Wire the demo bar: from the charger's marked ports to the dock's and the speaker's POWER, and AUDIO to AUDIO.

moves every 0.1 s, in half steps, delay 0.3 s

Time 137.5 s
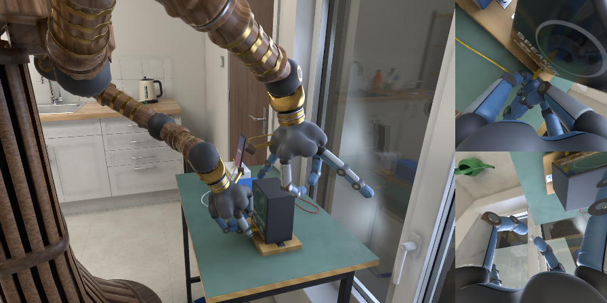C520 R553579414527596507570475567025t500478663i646500658m500522663r354500657e470470338 L519627436544589513585454525000t500466617i510499679m500505656r491499679e439567519

R480552567515496511500e536566505
R485546542507498504500e529546509
R492534520
R495522511
R495516503
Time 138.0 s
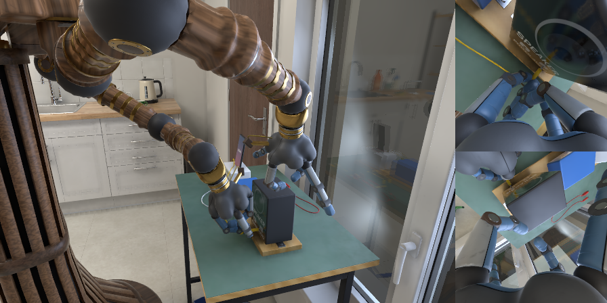C520 R548590438509594534582474551025t500478663i646500658m500522663r354500657e479486339 L519627435544589513586454525000t500467618i510499679m500505656r491499679e439567519

R495514503
hold
R499512504t500496503
Rt500495504
hold
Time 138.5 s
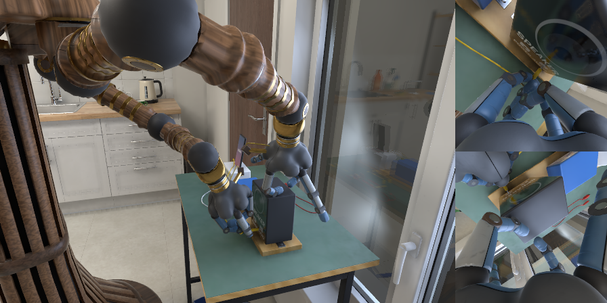C520 R546595441508594534582475551022t500481660i646500658m500522663r354500657e482490340 L519627435544589513585454525000t500466617i510500679m500505656r491500679e439567519

Rt500494505
Rt500493505 L503498503
Rt500493505 L507496504
L509496505
Rt500492506 L511496505
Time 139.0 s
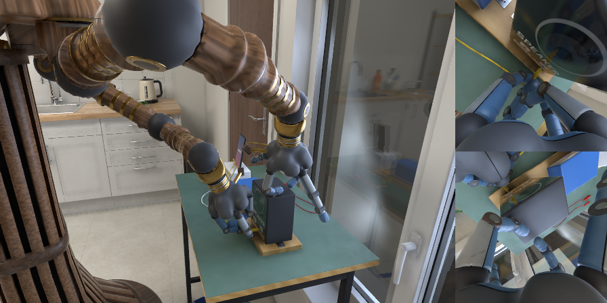C520 R546595441507594533583476551022t500481661i646500658m500522663r354500657e483490341 L519627435544589513585454525000t500467618i510499679m500505656r491499679e439567519

L509498505
Rt500492506 L511496505
Rt500491506 L513496506
L515496507
Rt500491507 L517498507t500499502i496508497m500510492r502508498
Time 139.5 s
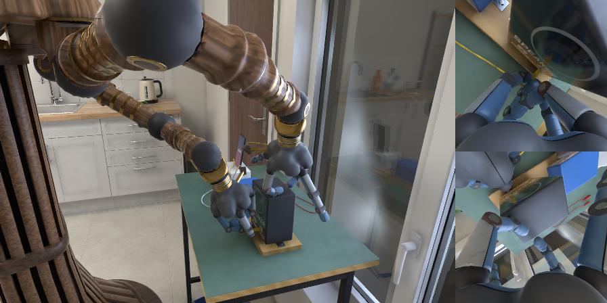C520 R546595441507594533582476551023t500480661i646500658m500522663r354500657e483490341 L521626436544589513586455524000t500466617i510497679m500505656r492497678e440567519

Rt500490507 L518498510i495512496r501512498
L516496509t500499503r500512498
Lt500499504i492512495r504512496
Rt500489507 L500498500i489510493r511510493
L490500497i486506492r514506493
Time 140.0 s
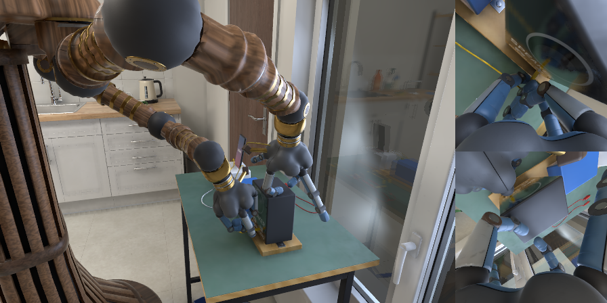C520 R547595441507594534582475551023t500479662i646500658m500522663r354500657e483490341 L523627436543589513586455524000t500467617i510494678m500505655r490495678e440566518

L485500495
Rt500489508 L485500495
L487500496t500499502i496489498r509489496
Li494488497r513488494
L492498498i491488496r514488493
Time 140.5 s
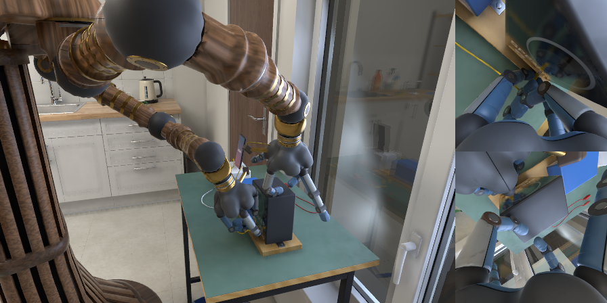C520 R547595441507594534582475551024t500478662i646500658m500522663r354500657e483490341 L523627437544589513585454525000t500467617i510508678m501505655r487508680e440566518

Rt500489508 Lt500499503i488490493r515489491
Lt500499504i486494492r516493490
Li484501491r516498490
Rt500489509
L498498501
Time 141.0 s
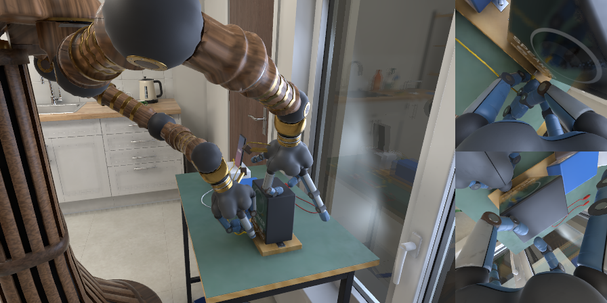C520 R547595441507594534582475551024t500478662i646500658m500522663r354500657e483489341 L521627436544589513585454525000t500467617i512494679m500506655r488495680e440567518

Rt500488509
L498500501
hold
hold
Rt500487509 L501496502
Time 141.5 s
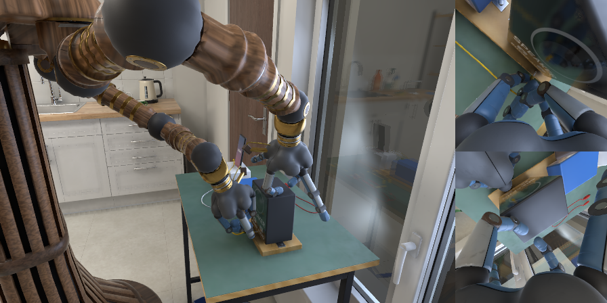C520 R547595441508594534582475551024t500479662i646500658m500522663r354500657e483489341 L521627436544589513585454525000t500467618i511494679m500506655r488494679e440567519

L503496503
L505496504
L503496503
Rt500486509 L503496503
L505496504
